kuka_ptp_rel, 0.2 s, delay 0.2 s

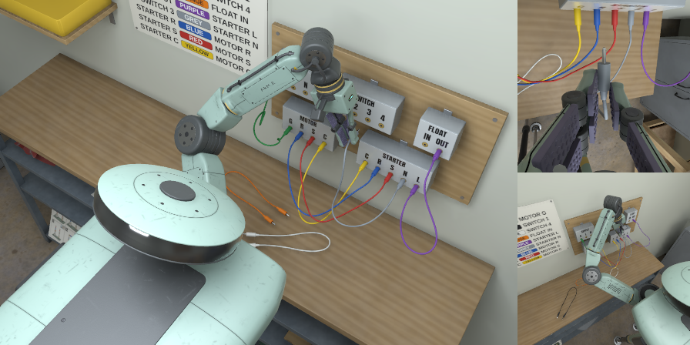R joints -47 112 46 88 -124 -109 -64, 642 -80 417, 9 -37 -93, -2 -93 37, 11. Torso joints 620. Base. Camera -239 -437 1410, 52 37 -77, 56 -83 -1

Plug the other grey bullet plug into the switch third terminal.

PTP_REL {A1 0.76, A2 -0.17, A3 0.68, A4 -1.25, A5 0.88, A6 -0.05, A7 0.99}
GRIP(0.0)
